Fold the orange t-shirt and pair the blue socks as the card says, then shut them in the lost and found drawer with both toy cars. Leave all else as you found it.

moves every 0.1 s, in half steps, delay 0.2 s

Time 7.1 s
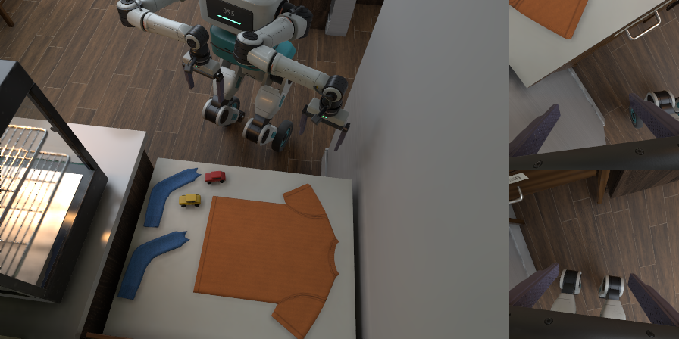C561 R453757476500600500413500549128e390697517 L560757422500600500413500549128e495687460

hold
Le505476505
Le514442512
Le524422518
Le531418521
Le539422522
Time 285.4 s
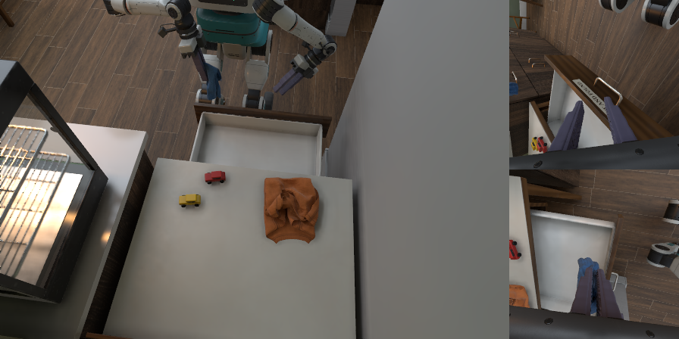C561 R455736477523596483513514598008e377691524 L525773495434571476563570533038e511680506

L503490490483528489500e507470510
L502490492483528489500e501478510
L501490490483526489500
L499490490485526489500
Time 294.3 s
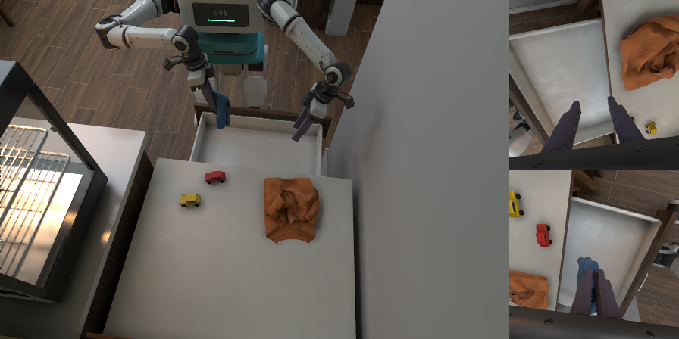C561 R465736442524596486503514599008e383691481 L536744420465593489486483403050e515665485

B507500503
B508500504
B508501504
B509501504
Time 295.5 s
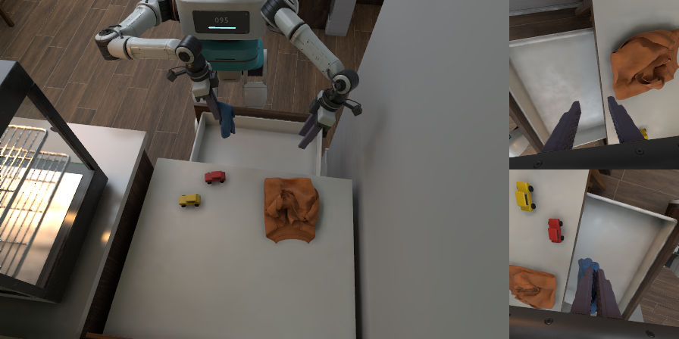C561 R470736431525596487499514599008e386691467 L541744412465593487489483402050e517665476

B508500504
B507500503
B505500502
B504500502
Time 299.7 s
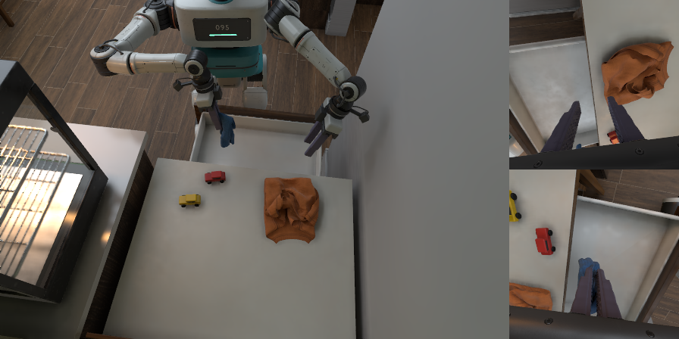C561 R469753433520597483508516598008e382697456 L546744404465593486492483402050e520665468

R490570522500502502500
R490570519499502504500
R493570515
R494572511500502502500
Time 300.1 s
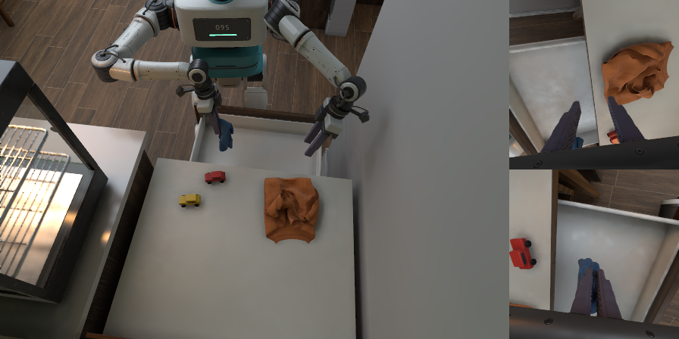C561 R467768438517597482510517598008e380703456 L546744404465593486492483402050e520665468

R495572507
R497570506e500530502
R499568504
R500554502
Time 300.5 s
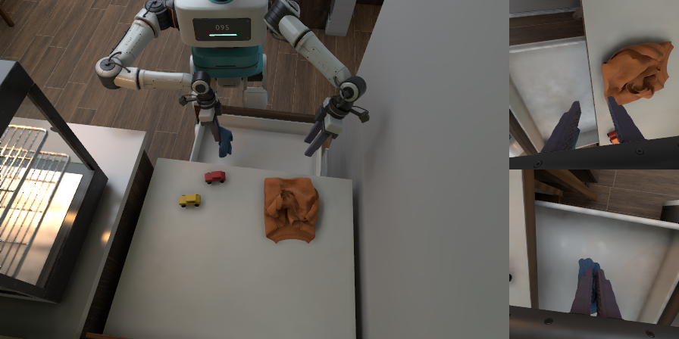C561 R465786440515597482511517598008e380713456 L546744404465593486492483402050e520665468

R500538502
R500518500
R500506500
hold
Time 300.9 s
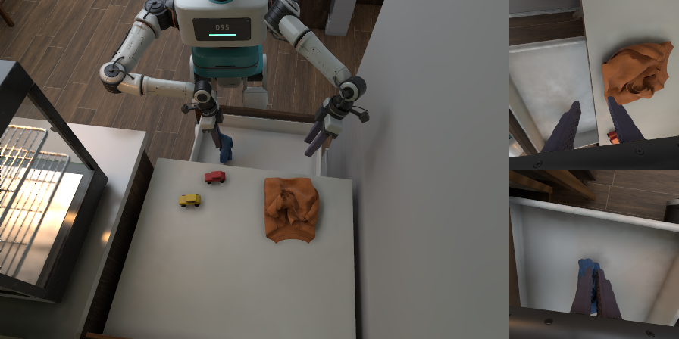C561 R465795440516597481511517598008e381717457 L546744404465593486492483402050e520665468

hold
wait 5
R499502494
R498506487
R499512484498500500500
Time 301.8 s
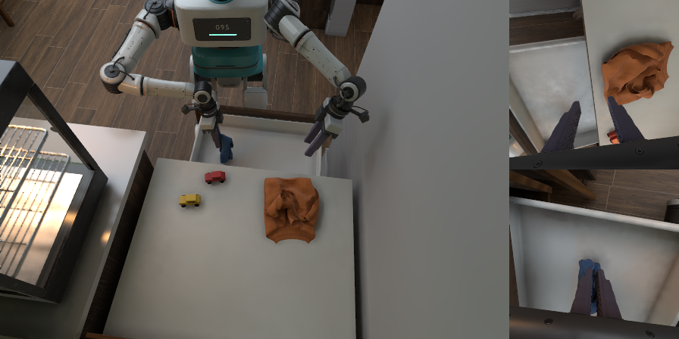C561 R465795440516597481511517598008e381717457 L546744404465593486492483402050e520665468

R500514480
R500516478498500502500
R500516478498500502500
R500516480496500501500
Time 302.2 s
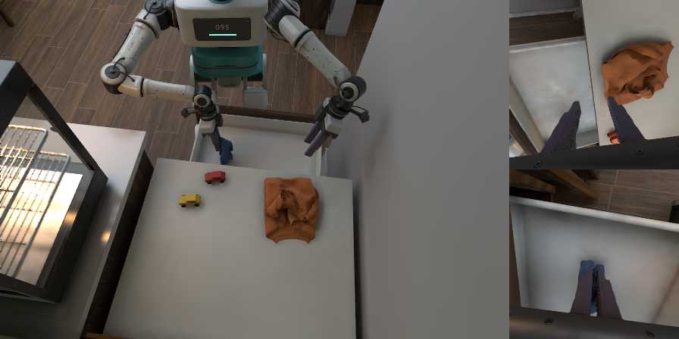C561 R465797437516597481511518598008e381718457 L546744404465593486492483402050e520665468

R500516480493500503500
R500516478493502503500
R500516478493502503500
R498518477491500502500
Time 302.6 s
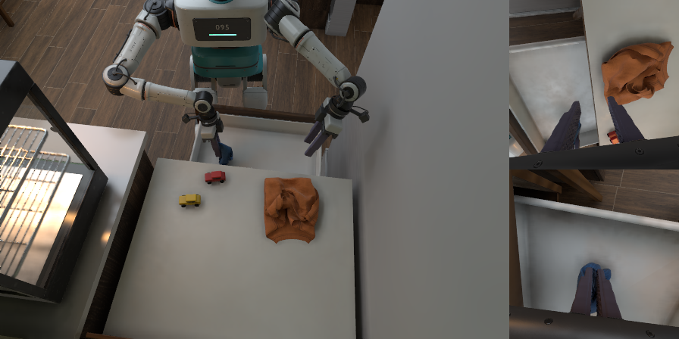C561 R465801432514597478510521597008e383720456 L546744404465593486492483402050e520665468

R501520476487500502500
R501520474485500503500
R501516476485500503500
R499514486485502503500
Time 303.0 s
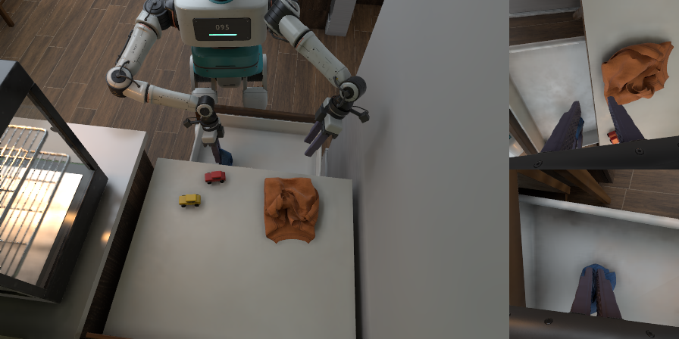C561 R465805427512595472510527596008e385722456 L546744404465593486492483402050e520665468

R500510492483502503500
R501506496481500503500
R499506496482500501500
R498506498484500501500e506506499
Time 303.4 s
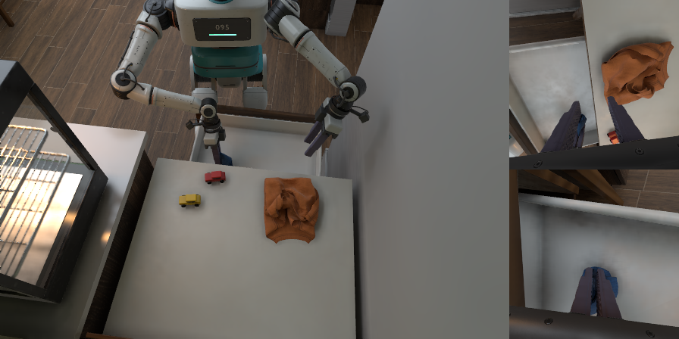C561 R465808423509591459510540591008e387725456 L546744404465593486492483402050e520665468

R498506498483500503500
R500502500481500503500
R502502502481500503500
R501502504481500503500
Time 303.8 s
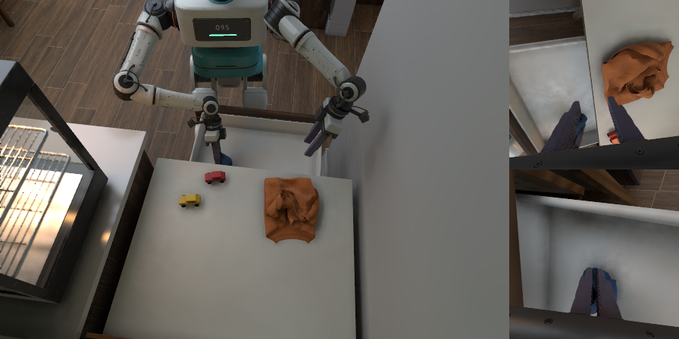C561 R465809423508586449509550586008e388726456 L546744404465593486492483402050e520665468

R501500506483500503500
R501498506486500501500
R501498504490500500500
hold
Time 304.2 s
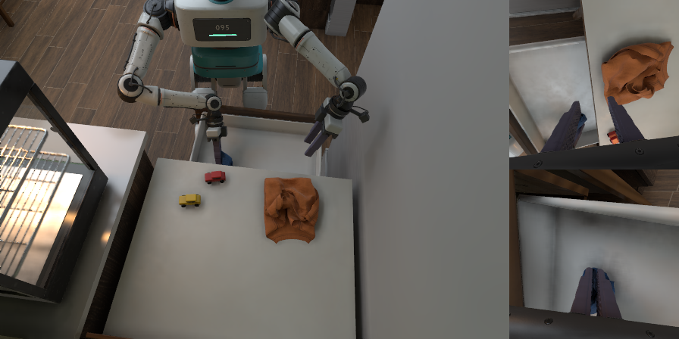C561 R465810424507578438508561579008e391730456 L546744404465593486492483402050e520665468

R500500502
hold
hold
hold
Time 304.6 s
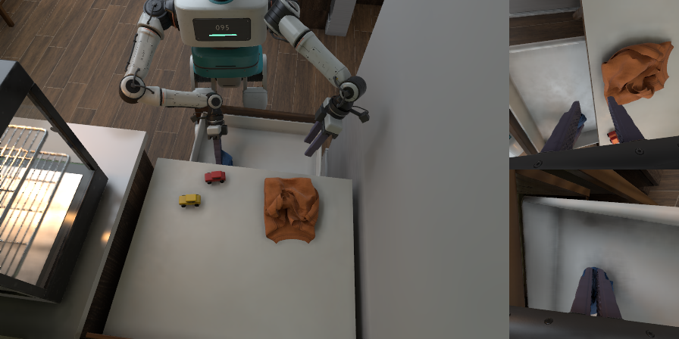C561 R465809425507576435508564576008e391731457 L546744404465593486492483402050e520665468

R500500500500500500510
R500500500500500500508
hold
hold
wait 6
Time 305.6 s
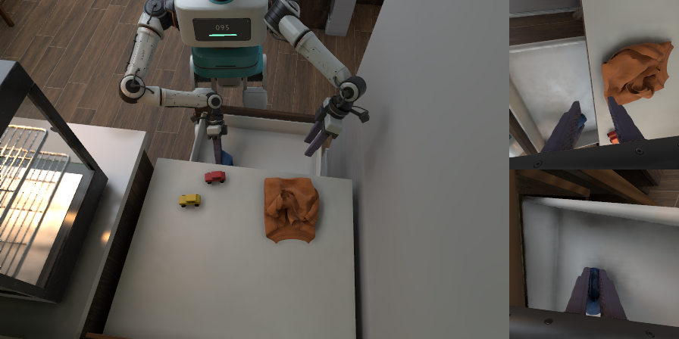C561 R465809425507576435508564576016e391731457 L546744404465593486492483402050e520665468

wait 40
R500500500500500500510
hold
hold
hold
hold
hold
hold
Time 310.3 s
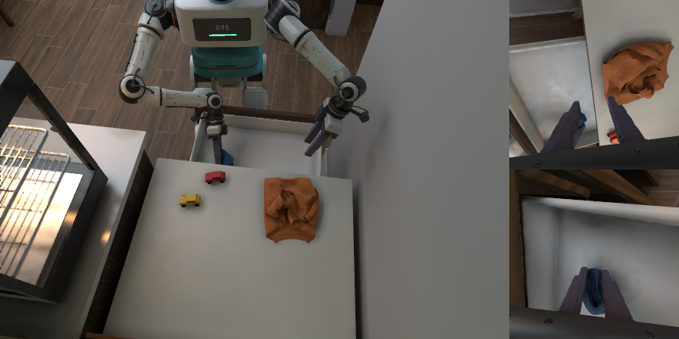C561 R465809425507576435508564576026e391731457 L546744404465593486492483402050e520665468

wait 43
R500500500500500500510
hold
R500500500500500500520
R500498500
R500496500500500500519
R500500502
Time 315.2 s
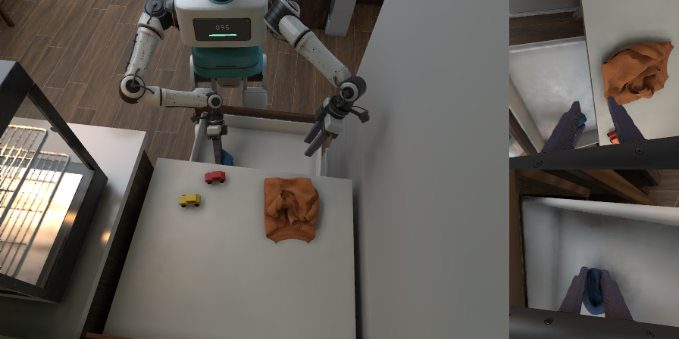C561 R465809425507576435508564576031e391731457 L546744404465593486492483402050e520665468

R500500500
hold
R498500502
R490492508
R481482515
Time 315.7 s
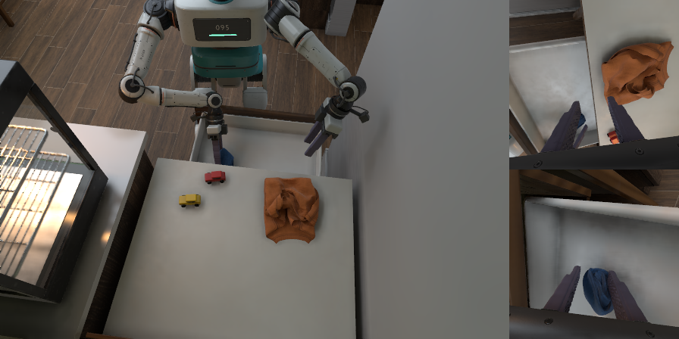C561 R465808425507576435508565576050e391731456 L546744404465593486492483402050e520665468

R477470526504498501500
R479462535508498500504
R484456540513498498500
R491452539514498499506
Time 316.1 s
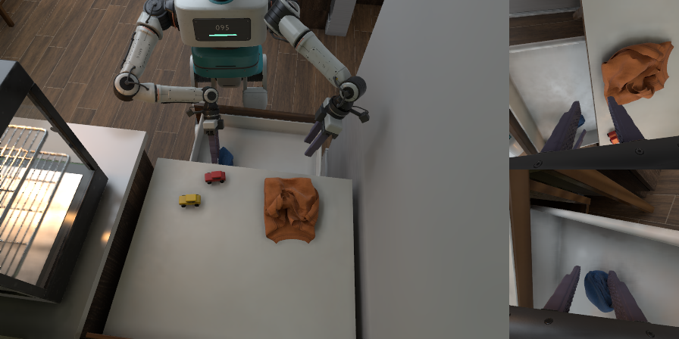C561 R461802430508578437508562578050e385727457 L546744404465593486492483402050e520665468

R497450528516498501500
R499448514520498502503
R504446503522498500500e491448496
R509444498524496501503
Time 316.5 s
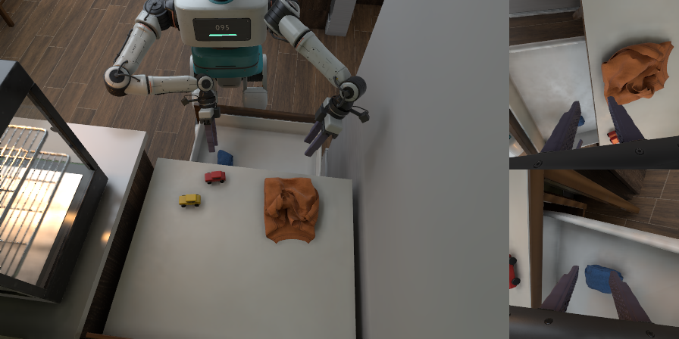C561 R459793436509584446506554584060e382722457 L546744404465593486492483402050e520665468

R511442494526496503500
R512442492526496503500
R512444492524496501500
R510446490520496500503
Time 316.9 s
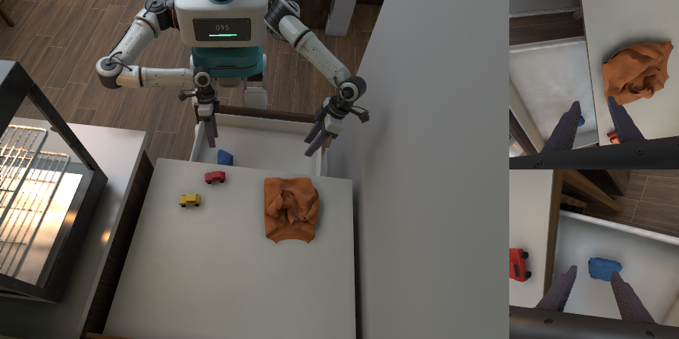C561 R462778435509593465503535594063e381709456 L546744404465593486492483402050e520665468

R509448483516496501500
R509450475514496503500
R506452469512496502500
R505454464511496504500
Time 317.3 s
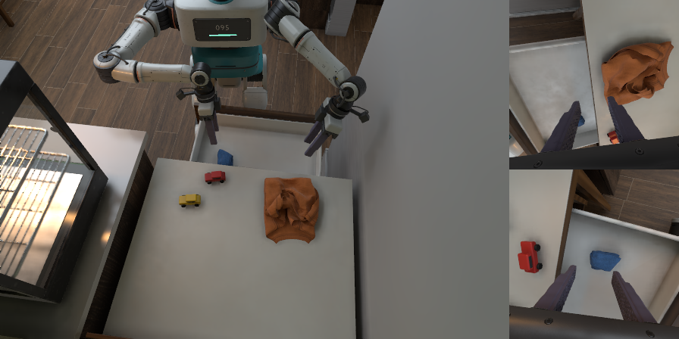C561 R464768432510597477500523597066e382704456 L546744404465593486492483402050e520665468

R504456460511496504500
R504458456510496502500
R503468464508496501500
R503478474506498501500
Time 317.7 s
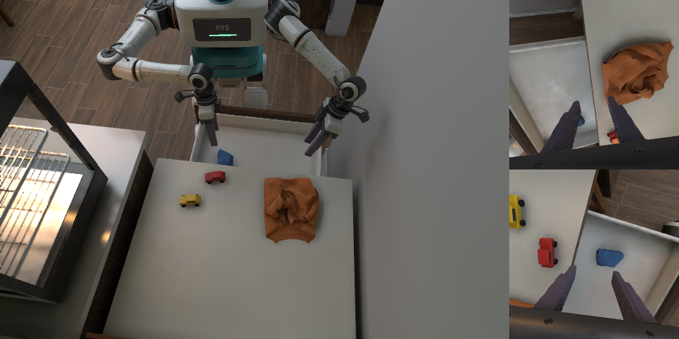C561 R465757423508599487496513599066e388698454 L546744404465593486492483402050e520665468

R503488486
hold
hold
hold
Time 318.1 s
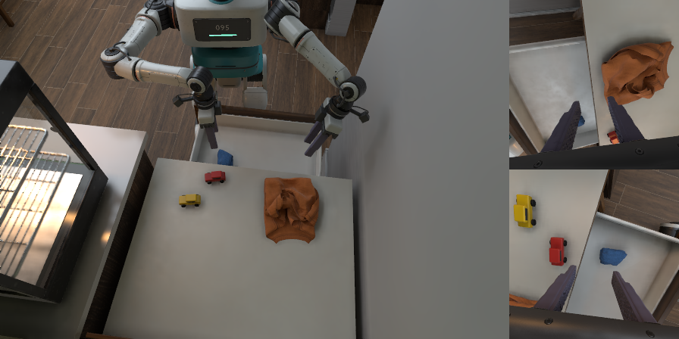C561 R465754420508599490495510599066e391697453 L546744404465593486492483402050e520665468

hold
R497502481502498500500
R497502463502498498500
R498506449505496497500
R499508443505496497500
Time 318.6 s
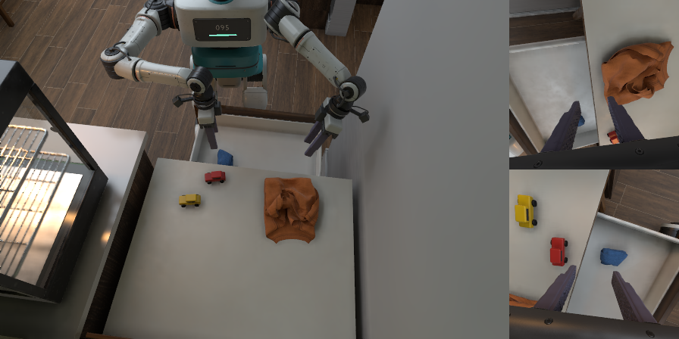C561 R465754418508599490495510599066e391697453 L546744404465593486492483402050e520665468

R499512443505496497500
R500514447505496497497
R501518453507496497500
R502522460505496497500
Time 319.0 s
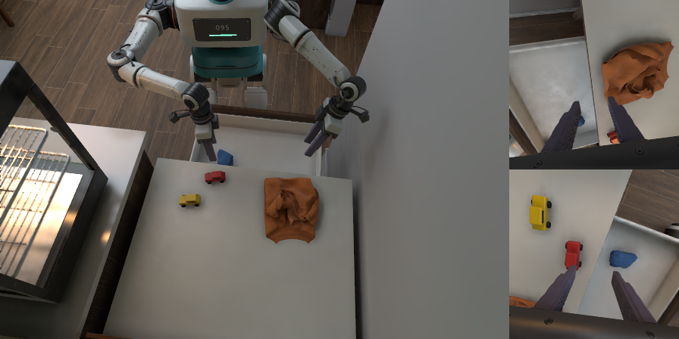C561 R464756405510599496492505600066e398700451 L546744404465593486493483402050e520665468

R502532466503498496500
R504540470503498496496
R504540478
R502530488
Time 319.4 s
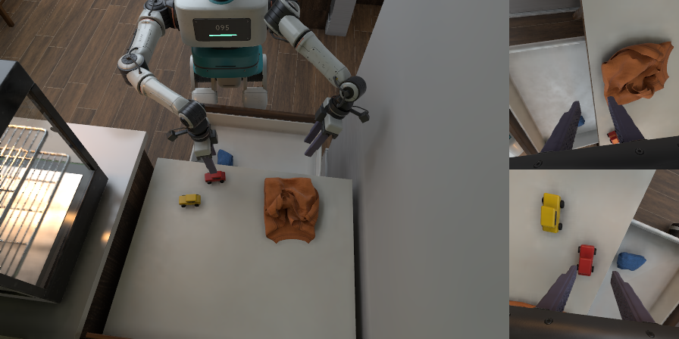C561 R465761397513599500489501599063e404702451 L546744404466593486493483402050e520665468

R501516494
hold
R500500500
hold
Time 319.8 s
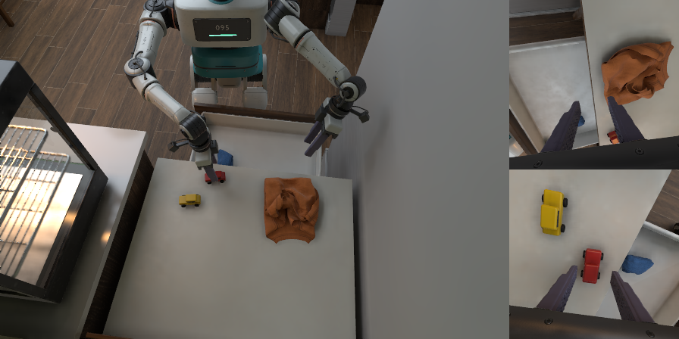C561 R465767394513599501489501599062e407705450 L546744404465593486492483402050e520665468

R500502500500500500497
R500510498
R500520498502500498493
R501526496
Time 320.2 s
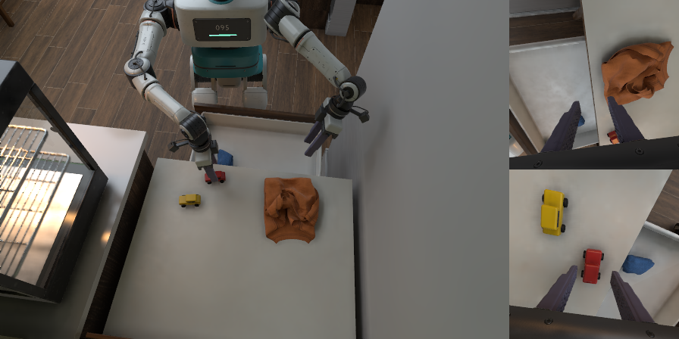C561 R465767394513599501489501599062e407705450 L546744404465593486492483402050e520665468

R501526496500500500490
R500524498500500500500
R500522498
R500516498
